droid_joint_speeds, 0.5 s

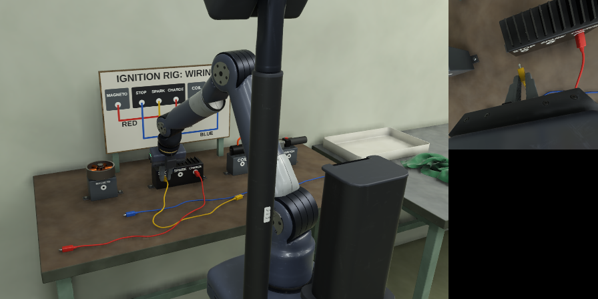R joints -18 36 85 -9 39 25, 577 143 77, 35 0 -94, -1 -100 -1, 12. Torso joints 483. Base. Camera -664 527 688, 84 -41 -37, -43 -90 2

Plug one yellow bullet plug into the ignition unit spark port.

[0.17, -0.01, 0.06, 0.08, -0.07, -0.21, 1.00, 0.000, 0.000, 0.000, 0.000]
